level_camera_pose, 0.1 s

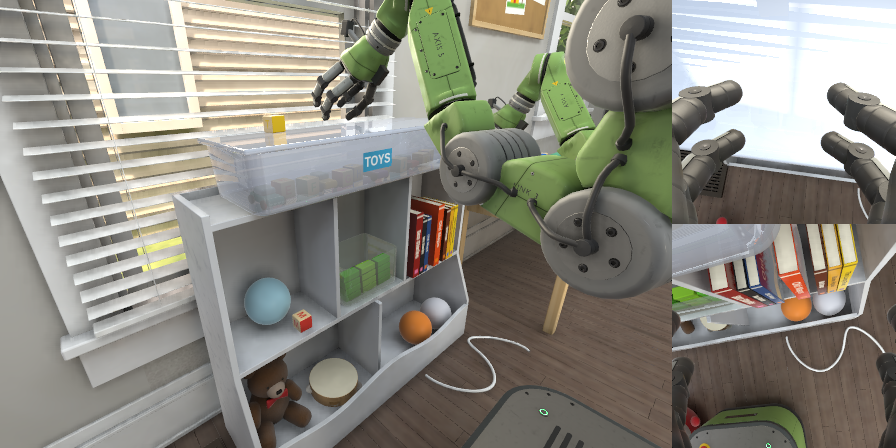R 430 178 958, -39 87 31, 84 20 51, 126, tips 18 -74 147, 18 74 147, -18 74 147, -18 -74 147. L -3 25 711, -54 71 46, 69 7 72, 53, tips 18 35 147, 18 -34 147, -18 -35 146, -18 35 146. Camera 970, -1 38 93, 100 3 0
R607545489461587531584520551126t500500500i500500500m500500500r500500500 L499506428446571546569507572053t500500500i500500500m500500500r500500500

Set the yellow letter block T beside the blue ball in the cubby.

R607544489 L489502435450574545570504571053m500500501r500500501
